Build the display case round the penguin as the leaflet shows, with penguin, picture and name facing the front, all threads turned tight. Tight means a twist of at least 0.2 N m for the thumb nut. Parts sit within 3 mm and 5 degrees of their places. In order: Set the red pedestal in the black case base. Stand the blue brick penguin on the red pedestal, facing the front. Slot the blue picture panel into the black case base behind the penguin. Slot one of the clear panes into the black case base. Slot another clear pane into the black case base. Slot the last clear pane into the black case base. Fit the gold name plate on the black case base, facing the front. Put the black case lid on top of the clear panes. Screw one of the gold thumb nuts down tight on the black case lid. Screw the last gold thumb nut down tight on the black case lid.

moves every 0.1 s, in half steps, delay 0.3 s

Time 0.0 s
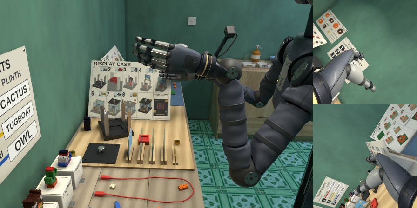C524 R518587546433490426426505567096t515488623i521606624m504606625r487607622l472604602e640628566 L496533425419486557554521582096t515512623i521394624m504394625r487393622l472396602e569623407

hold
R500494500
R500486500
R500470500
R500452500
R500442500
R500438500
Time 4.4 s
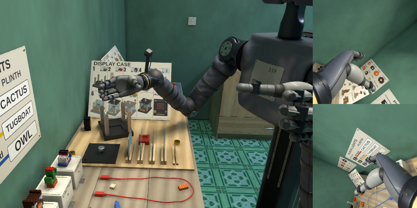C524 R472570439499490400400505500096t515488623i521606624m504606625r487607622l472604602e542626529 L537532334402486488485521597096t515512623i521394624m504394625r487393622l472396602e603623369

Ri501500500r500489501l500498501
Ri502500500m501500500r500458494l502476507
Ri502500500m502500500r502437467l506446496
Rm502500500r503449447l507439468
Rr502476456l505461455
Rl501489465
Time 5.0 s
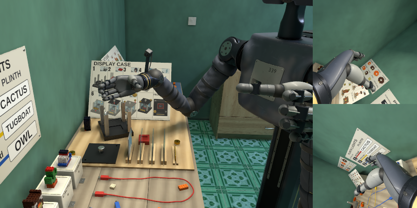C524 R472569439499490400400505500096t515488623i522605624m504606625r487577620l473589608e542626529 L537532334402486488485521597096t515512623i521394624m504394625r487393622l472396602e603623369

Rr500500496l500501484
Rr500500498l500501494
R502500499r500501496l501500497
R509498491504496503500
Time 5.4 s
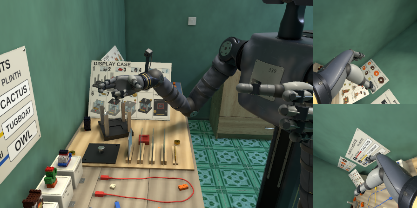C524 R472569439499490400400505500096t515488623i523606624m506606625r490539570l478539564e542626529 L537532334402486488485521597096t515512623i521394624m504394625r487393622l472396602e603623369

R518494479512492505500r500500498
R530492467518488508500r500500499e467476514
R543496458524484510500e455466522
R551504456532482512500e447456524
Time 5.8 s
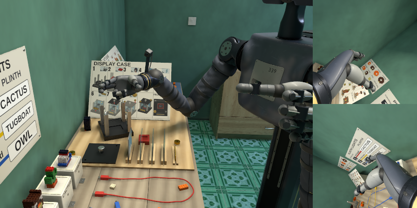C524 R473569437502492400400503498096t515488623i523606624m506606625r490540567l479539560e540624529 L537532334402486488485521597096t515512623i521394624m504394625r487393622l472396602e603623369

R557512458540480515500e440444528
R557526466548480517500e437432535
R554542482554484518500e440422540
R545558503561488519500e444414544
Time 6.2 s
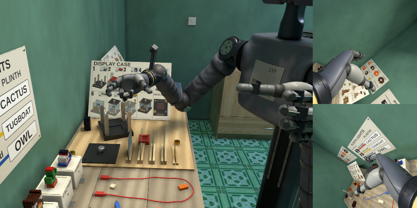C524 R483570428513513402401497487096t515488623i523606624m506606625r490540566l479539560e529616534 L537532334402486488485521597096t515512623i521394624m504394625r487393622l472396602e603623369

R533568527564492517500e452408549
R519574551564498517500e461404553
R504574573564504517500e471404555
R490570594565510514500e482408555
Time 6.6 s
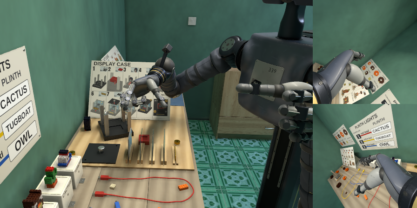C524 R494582427518553417404492474096t515488623i523606624m506606625r490540566l479539560e518598543 L537532334402486488485521597096t515512623i521394624m504394625r487393622l472396602e604623369

R484562612561514512500e496412555
R481550620555516509500e508420555
R482540622551520506500e512430551
R487530617546520504500e516440541
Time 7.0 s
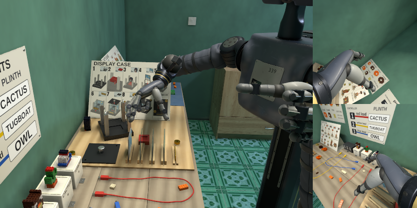C524 R494599445507587451403494475096t515488623i523606624m506606625r490540566l479539560e514579555 L537532334402486488485521597096t515512623i521394624m504394625r487393622l472396602e603623369

R490522606539520504500e518452538
R495514590530518501500e519468531
R498510572523514501500e517478523
R498506551516510500500e513482520
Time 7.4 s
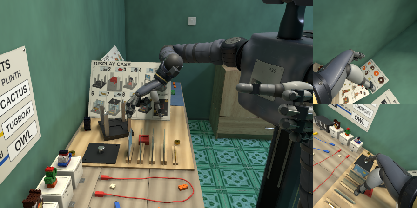C524 R490608472498599484401496488096t515488623i523606624m506606625r490540566l479539560e518565566 L537532334402486488485521597096t515512623i521394624m504394625r487393622l472396602e603623369

R500504530509506500500e508488510
R501502511504502500500
hold
hold
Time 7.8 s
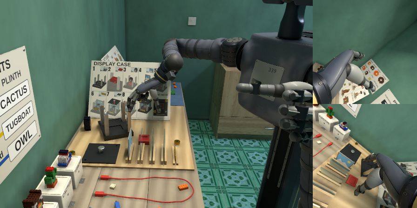C524 R490610487496600499400496497096t515488623i523606624m506606625r490540566l479539560e522561570 L537532334402486488485521597096t515512623i521394624m504394625r487393622l472396602e603623369

R500508500t500503501i500494501m500497500
R500520500t500511501i500485501m500488500
R502542499t500512501i501486501m500488500
R502562499t500512500i501489500m500488500
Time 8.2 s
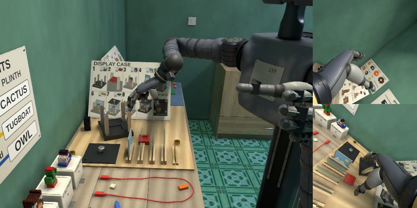C524 R490610488496600500400496497096t515488623i523605624m506606625r490540566l479539560e521562570 L537532334402486488485521597096t515512623i521394624m504394625r487393622l472396602e603623369

R500578500t500510500i500496500m500489500
R500586500t500506500i500496500m500495500
R500582500t500505500m500496500
R500572500500500500500t500509500i500496500m500497500l500500499
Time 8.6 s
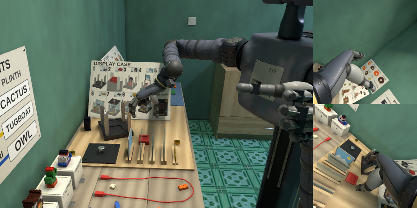C524 R490620488496600500400496497074t515502624i524589626m506592625r490540566l479539560e522566569 L537532334402486488485521597096t515512623i521394624m504394625r487393622l472396602e603623369

R500550500t500501500i500501500m500499500
R502530499i500500499m500499500e497506495
R503514501i500501500
hold
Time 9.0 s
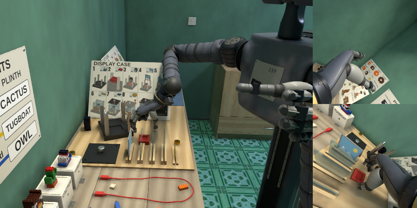C524 R490637488497600500400497497060t515511624i524585626m506586625r490540566l479539560e521572568 L537532334402486488485521597096t515512623i521394624m504394625r487393622l472396602e603623369

hold
R500500500
hold
hold
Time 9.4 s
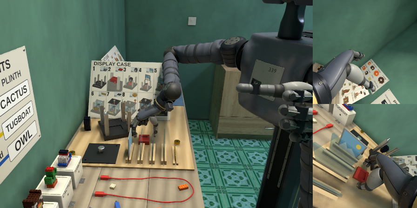C524 R490640488497600500400497497063t515508624i524586626m506586625r490540566l479539559e521572567 L537532334402486488485521597096t515512623i521394624m504394625r487393622l472396602e603623369

R500510500
R498522501t500504500i500496500m500496500
R499528503t500512500i500489500m500488500
R499526503t500512500i500489500m500488500
R499516503t500502500i500499500m500499500
Rt500507499i500498499m500498499r500501499l500500499
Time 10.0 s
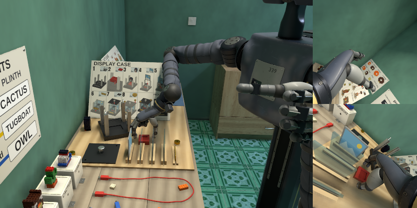C524 R490642487497600500400497497059t515509624i524584626m506584625r490540566l479539559e521573567 L538533334402486488485521597096t515512623i521394624m504394625r487393622l472396602e604623369

R499502503t501513498i499495499m500495498r500500497l501500497
Rt501518497i499491499m500491498r500500497
Rt501515497r500500497l501501497
Rt501516497i499491499m500490498r500500497l501501498
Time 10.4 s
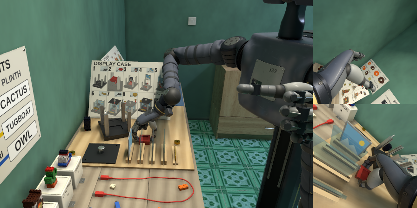C524 R490645488497600500400497497044t515518624i524577625m506577625r490540565l479539559e521574566 L538533334402486488485521597096t515512623i521394624m504394625r487393622l472396602e603623369

Rr500500497l500500498
Rr500500497l500500498
R500498500r500501497l500500498
R500488500
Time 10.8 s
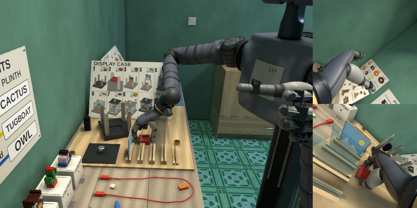C524 R490645488497600500400497497041t515520624i523576625m506576625r490540561l479540555e521574566 L537532334402486488485521597096t515512623i521394624m504394625r487393622l472396602e603623369

R500474500i500492499r500501498l500501498
R500448500
R500426500
R500406500r500501499l500501499
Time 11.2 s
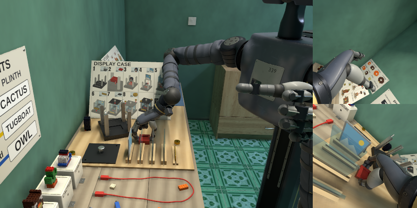C524 R489644488497600500400497497041t515519624i523576625m506575625r490541558l479540553e521573567 L537532334402486488485521597096t515512623i521394624m504394625r487393622l472396602e603623369

R500396500502502499500e496460505
R495400503502506499500e494462501
R488412507500512500500r499501499e494468497
R477438513500522500500
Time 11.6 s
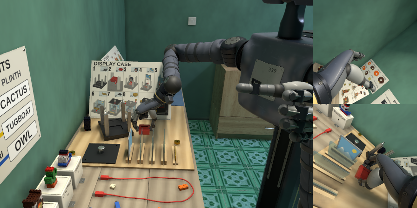C524 R489627488496600500400496498041t515519624i524576625m506575625r490541557l478541551e522566569 L537532334402486488485521597096t515512623i521394624m504394625r487393622l472396602e603623369

R465466519500532500500
R461486521500538500500
R460496522500538500500
R461502524500538500500
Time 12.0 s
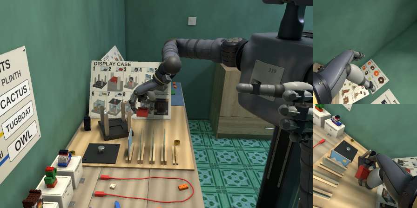C524 R486610490496600501401496510041t515519624i524576625m506575625r490542556l478542551e520562568 L538532334402486488485521597096t515512623i521394624m504394625r487393622l472396602e603623369

R462504523500538500500
R462502523500538500500
R461502521502538499500
R460502522502538499500
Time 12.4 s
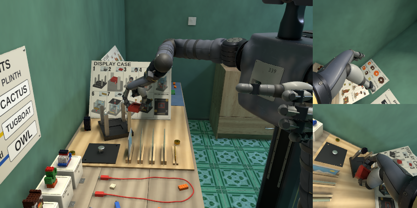C524 R477610495497600501407497538041t515519624i524576625m506575625r490542556l478542551e517563564 L537532334402486488485521597096t515512623i521394624m504394625r487393622l472396602e603623369

R461502521501538502500
R462502523501538502500e485500476
R462502523501538502500e485498476
R461502524500538500500e486498478
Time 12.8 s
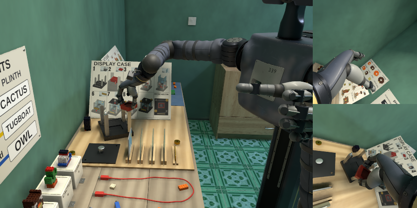C524 R469610500498600502422497562041t515519624i524576625m506575625r490542556l478542551e514564560 L537532334402486488485521597096t515512623i521394624m504394625r487393622l472396602e603623369

R461506521500538500500
R461518521501538502500e486504474
R466532521501534502500e487498475
R475552516500524500500e492508482
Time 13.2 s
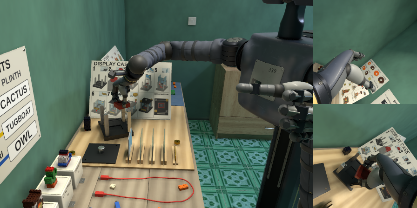C524 R461611505499600503443497582041t515519624i524576625m506575625r490542556l478542551e510564555 L537532334402486488485521597096t515512623i521394624m504394625r487393622l472396602e603623369

R486562508500514500500e497522486
R496552502e497518490
R498532501
R500514500
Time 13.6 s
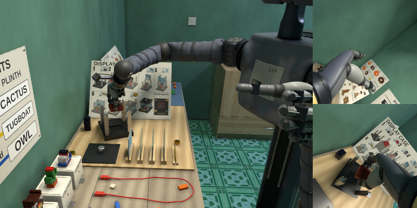C524 R454620509499600503462497592041t515519624i524576625m506575625r490542556l478542551e508566550 L537532334402486488485521597096t515512623i521394624m504394625r487393622l472396602e604623370

R502506499
hold
R500500500
hold
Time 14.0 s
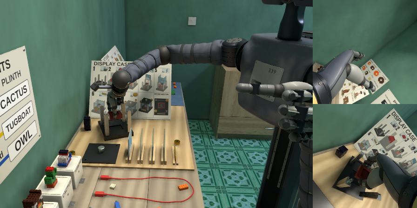C524 R454626509499600503463496593041t515519624i524576625m506575625r490542556l478542551e508568550 L537532334402486488485521597096t515512623i521394624m504394625r487393622l472396602e603623369

hold
hold
R500508500500498500500
R499518498501496502500
R499532498501496502500
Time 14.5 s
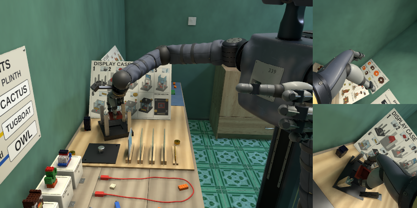C524 R454626509499600503463496593041t515519624i524576625m506575625r490542556l478542551e508568550 L537532334402486488485521597096t515512623i521394624m504394625r487393622l472396602e603623369

R500542500
R500546500
R500544500
R500532500
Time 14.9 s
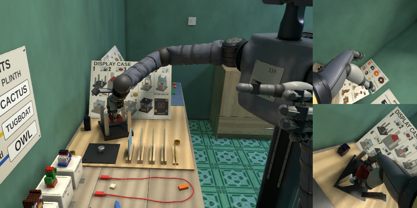C524 R453633509498600504461496592041t515519624i524576625m506575625r490542556l478542551e509571549 L537532334402486488485521597096t515512623i521394624m504394625r487393622l472396602e603623369

R500520500
R500512500
R503508501
R502504499
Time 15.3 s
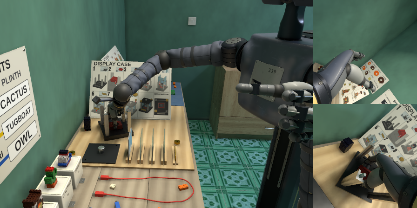C524 R453640509498600504461496592041t515519624i524576625m506575625r490542556l478542551e509574548 L537532334402486488485521597096t515512623i521394624m504394625r487393622l472396602e603623369

R500502500
hold
hold
Rt500508498i500496499m500496499
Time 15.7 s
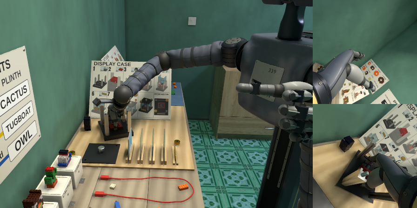C524 R453641509498600504461496592041t515519624i524576625m506575625r490542556l478542551e509574548 L537532334402486488485521597096t515512623i521394624m504394625r487393622l472396602e603623369

Rt500501500i500500501m500499500
Rt500499500i500502500m500502500
Rt500498500i500503500m500503500
Rt500496500i500504500m500504500
Rt500494500i500505500m500505500r500499502l500499501
Rt500493500i500503500m500503500r501497503l501497503
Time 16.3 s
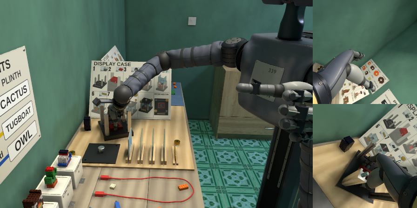C524 R453641509498600504461496592045t515518624i524578626m506577625r490542556l478542551e509574548 L537532334402486488485521597096t515512623i521394624m504394625r487393622l472396602e603623369

Rt500494500r500499506l501498505
Rt500495500r500499504
Rt500497500r500500503l500500502
Rr500500502l500500502
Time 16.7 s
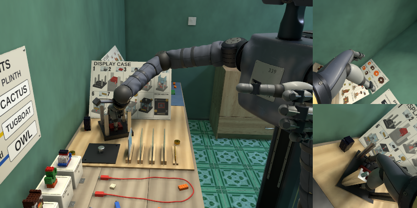C524 R453641509498600504461496592055t515511624i524582626m507582625r490540559l479539554e509574548 L537532334402486488485521597096t515512623i521394624m504394625r487393622l472396602e603623369

Rt500499500r500500502
Rt500500501r500500502
Rt500501501r500500502l501500502
Rt500501500r500500502
R500494500t500501500r500500502
R500484500t500502500l500500501
R500462500
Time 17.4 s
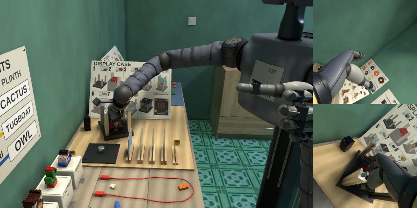C524 R453641509498600504461496592057t515510625i524582626m507582625r490540565l479539558e509574548 L537532334402486488485521597096t515512623i521394624m504394625r487393622l472396602e603623369

R501436502t500501500e500470512
R501414502t500504500i499495500m500495500e497458511
R500400500
R494408501501492497500t500504500
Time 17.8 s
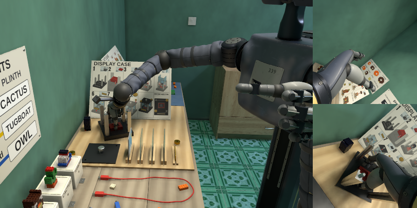C524 R454635509498600504461496592055t515512625i524582626m507582625r490540566l479539559e509571549 L537532334402486488485521597096t515512623i521394624m504394625r487393622l472396602e603623369

R483426502501482493500t500503500
R475452505502472492500t500509498i500495499m500496499r500500498l500500498
R470472503504466491500t500503500i500498500m500498500r500500499l501500500
R468488504506464490500t500499500i500501500m500501500r500500501
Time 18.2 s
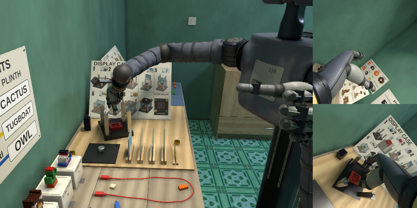C524 R453616509499600504457496590047t515515625i523577626m506577625r490540566l479539559e508563551 L537532334402486488485521597096t515512623i521394624m504394625r487393622l472396602e603623369

R468494504507464492500r500500501l500500501
R470500503505462493500
R470502503506462494500
R471500505508464493500
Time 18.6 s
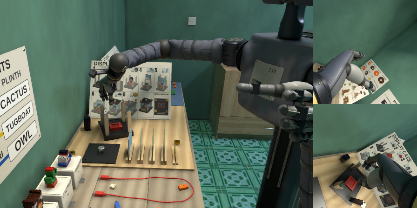C524 R446610510505600508436498577042t515519624i523576625m506576625r490540566l479539559e509561552 L537532334402486488485521597096t515512623i521394624m504394625r487393622l472396602e603623369

R470500503508464493500e502492504
R471502502508464493500e502492504
R471502502509464495500e502494504
R471502502510464497500e502494504
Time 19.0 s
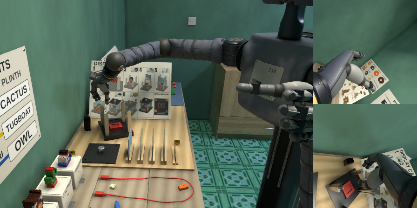C524 R440610511508599515417498556045t515517625i523577625m506577625r490540566l478539559e509560552 L537532334402486488485521597096t515512623i521394624m504394625r487393622l472396602e603623369

R470500503510464497500
R471502505510462497500
R471502502510462497500
R472506504511464499500
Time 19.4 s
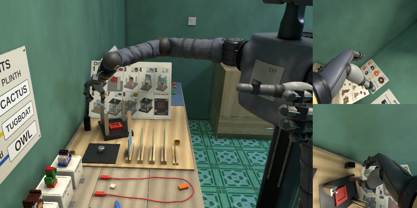C524 R434611512507597524405499532045t515517625i523577625m506577625r490540566l478539559e509558552 L537532334402486488485521597096t515512623i521394624m504394625r487393622l472396602e603623369

R471512502509464500500
R474526503509466500500
R477544504509470500500
R485562501505478502500
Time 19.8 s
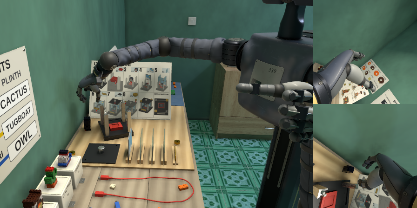C524 R427612513501595532400500504045t515517625i523577625m506577625r490540566l478539559e509559553 L537532334402486488485521597096t515512623i521394624m504394625r487393622l472396602e603623369

R493574499503488501500
R500568500
R500548500e499510494
R500524500e497500495
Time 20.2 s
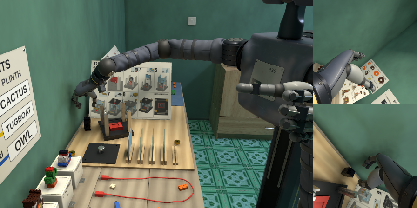C524 R422622513495593537401500485045t515517625i523577625m506577625r490540566l478539559e509564552 L537532334402486488485521597096t515512623i521394624m504394625r487393622l472396602e603623369

R500508500e498504496
Re500502500
hold
hold
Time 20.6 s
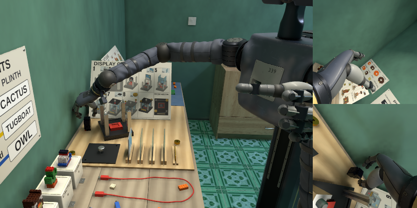C524 R422631513495593537401501484045t515517625i523577625m506577625r490540566l478539559e508565551 L537532334402486488485521597096t515512623i521394624m504394625r487393622l472396602e603623369

hold
R500510500
R500522500t500505500i500496500m500496500
R500528500t500513500i500488500m500488500
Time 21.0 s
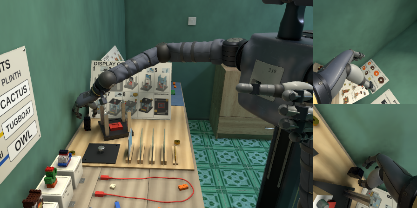C524 R422631513495593537401501484045t515517625i523577625m506577625r490540566l478539559e508565551 L537532334402486488485521597096t515512623i521394624m504394625r487393622l472396602e603623369

R500526500499502503500i500488500m500488500
R501516502t500503500i500499500m500499500
R500504500500500500500t501507498i500498499m500498499r500500498l500500499
Rt501514496i499495498m499495498r500500497l501500497
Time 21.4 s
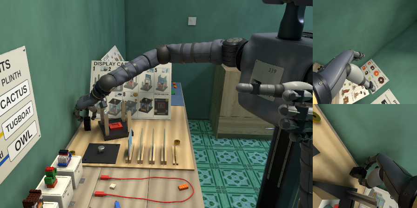C524 R422637513494593537401500485026t515527625i523568626m507567625r490540566l478539559e508568550 L537532334402486488485521597096t515512623i521394624m504394625r487393622l472396602e603623369

R500500500t501518495i499490498m499491497r500500497
Rt501515496r500500497l501501497
Rr500500497l501501497
Rr500500497
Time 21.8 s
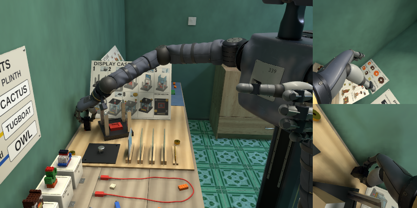C524 R422637513494593537401500485023t515529624i523568625m506568625r490540563l479539557e508568549 L537532334402486488485521597096t515512623i521394624m504394625r487393622l472396602e603623369

Rr500500497l500500498
R500498500
R500488500r500501497l500500498
R500474500
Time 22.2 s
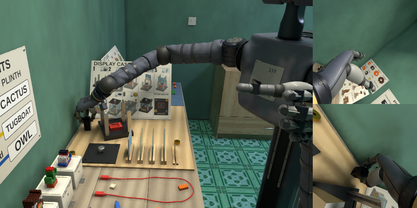C524 R422637514494593537401500485023t515529624i523567625m506567625r490540560l479540554e508568550 L537532334402486488485521597096t515512623i521394624m504394625r487393622l472396602e603623369

R500448500
R500424500r499501499l500501499
R502404499500502500500
R506398499500506500500
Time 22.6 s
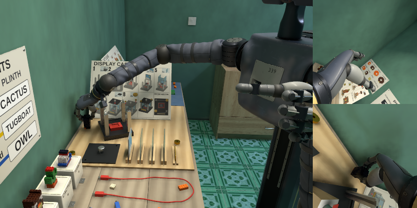C524 R422631514494593537401500485023t515529624i523567625m506567625r490541557l479540552e509566551 L537532334402486488485521597096t515512623i521394624m504394625r487393622l472396602e603623369

R514408497500516500500r500501499l500501499e499464503
R523428496500526500500e494470494
R527450494502534499500e492478486
R529468495502538499500e489486481
